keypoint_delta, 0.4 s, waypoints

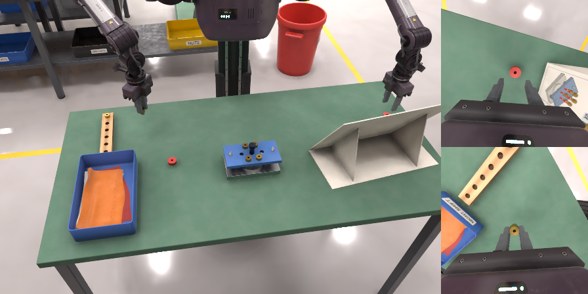R -299 864 1048, -1 100 0, 46 0 89, 19. L 657 937 1145, 0 100 0, 31 0 -95, 46. Base. Camera 1872, -1 72 70, 100 1 0

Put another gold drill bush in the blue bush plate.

R649494446514500516488499486 L501500500 B500500500
